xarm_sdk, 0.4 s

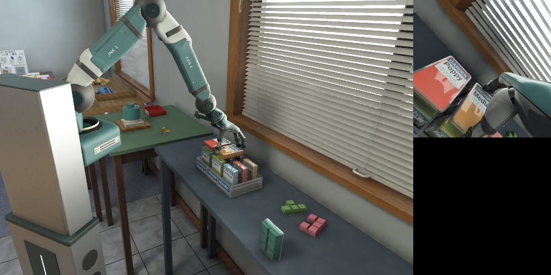R 449 -375 125, -7 -8 -99, 80 -60 -1, 91, tips 14 -12 123, 21 95 127, 4 93 126. Base. Camera -582 -727 643, 84 37 -39, 41 -91 2
arm.set_servo_cartesian([448.6, -374.7, 124.9, -179.7, 6.0, 53.1])
arm.set_gripper_position(805)
arm.move_thumb(14.3, -11.6, 122.5)
arm.move_index(21.0, 95.3, 127.2)
arm.move_middle(3.9, 93.2, 125.5)
base.move(0.0, 0.0, 0.0)

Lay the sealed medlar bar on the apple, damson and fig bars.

arm.set_servo_cartesian([448.7, -374.4, 120.8, -179.7, 6.1, 53.1])
arm.set_gripper_position(720)
arm.move_thumb(14.3, -9.6, 123.0)
arm.move_index(20.8, 93.8, 127.7)
arm.move_middle(4.1, 91.8, 125.6)
